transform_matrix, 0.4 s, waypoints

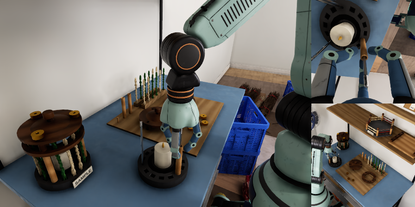R 243 195 921, -3 -2 -100, -95 30 3, 25, tips 0 -21 146, 18 10 146, -17 10 146. Base. Camera 103 558 1258, 44 -77 -47, -87 -50 0
matrix: -0.303 -0.952 -0.032 0.243 -0.953 0.304 -0.017 0.195 0.026 0.025 -0.999 0.921; gripper: 0.025; thumb: 0.000 -0.021 0.146; index: 0.018 0.010 0.146; middle: -0.017 0.010 0.146
base: 0.000 0.000 0.000

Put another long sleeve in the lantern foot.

matrix: -0.303 -0.952 -0.032 0.245 -0.953 0.304 -0.018 0.194 0.027 0.025 -0.999 0.977; index: 0.019 0.011 0.146; middle: -0.019 0.011 0.146
